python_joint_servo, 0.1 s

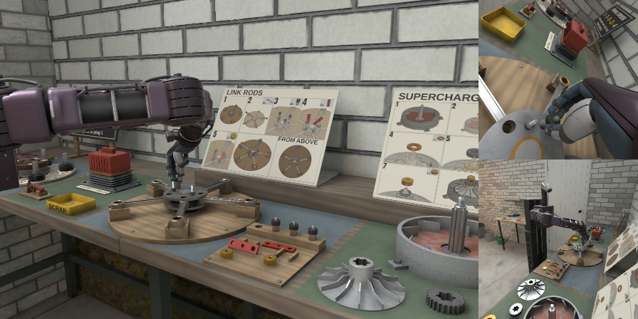R joints 95 30 -106 82 121 -49 -43, 532 -19 94, -3 -2 -100, 14 99 -2, 14, tips 12 24 105, 21 50 105, 6 51 105, -9 35 47, -18 35 43. Torso joints 634. Base. Camera -120 -917 384, 69 69 -22, 70 -71 -1
arm.servo_j([1.653, 0.520, -1.855, 1.426, 2.120, -0.852, -0.750])
arm.gripper.move(0.014)
arm.move_thumb(0.012, 0.024, 0.105)
arm.move_index(0.021, 0.050, 0.105)
arm.move_middle(0.006, 0.051, 0.105)
arm.move_ring(-0.009, 0.035, 0.047)
arm.move_little(-0.018, 0.035, 0.043)
torso.move(0.634)
base.move(0.000, 0.000, 0.000)

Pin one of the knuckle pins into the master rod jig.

arm.servo_j([1.623, 0.511, -1.860, 1.415, 2.101, -0.834, -0.756])
arm.gripper.move(0.000)
arm.move_thumb(0.013, 0.035, 0.102)
arm.move_index(0.019, 0.044, 0.104)
arm.move_middle(0.005, 0.047, 0.103)
arm.move_ring(-0.008, 0.035, 0.048)
